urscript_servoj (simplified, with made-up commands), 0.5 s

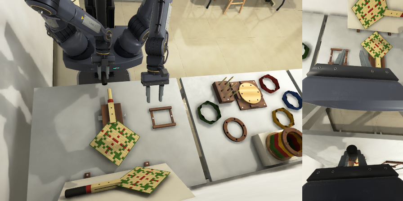R joints -33 37 35 141 -82 62 129, 278 -22 69, 55 -7 -83, -8 99 -13, 27. L joints -57 12 -47 112 -36 27 35, 511 180 226, 64 0 -77, 0 -100 0, 44. Torso joints 435. Base. Camera 835 -40 942, -39 25 -88, 20 96 19
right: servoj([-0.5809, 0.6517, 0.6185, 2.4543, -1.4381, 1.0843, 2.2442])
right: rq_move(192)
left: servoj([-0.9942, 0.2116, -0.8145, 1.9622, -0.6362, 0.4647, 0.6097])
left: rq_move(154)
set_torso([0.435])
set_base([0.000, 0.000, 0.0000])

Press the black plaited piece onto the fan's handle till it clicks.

right: servoj([-0.6446, 0.7941, 0.5306, 2.4565, -1.6845, 1.1023, 2.5917])
right: rq_move(253)
set_base([0.000, 0.000, 0.0002])
